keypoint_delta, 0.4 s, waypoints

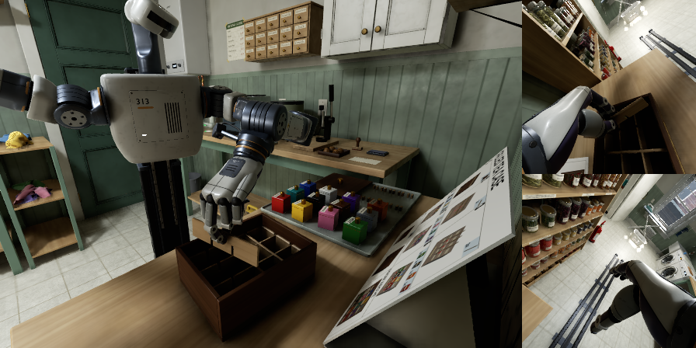R -495 21 318, 0 100 0, -57 0 -82, 96, tips 15 -12 123, 21 106 124, 4 106 125, -13 107 122, -28 104 102. L -73 240 380, -4 100 -6, 56 7 83, 1, tips 15 -38 125, 25 -54 126, 7 -54 126, -10 -42 58, -22 -41 53. Base. Camera 376, 0 32 95, 100 1 0

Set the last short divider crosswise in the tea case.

R500500500 L493512498511499499516501506t502489497i499505499m499507497r500500500l501501501 B500500500
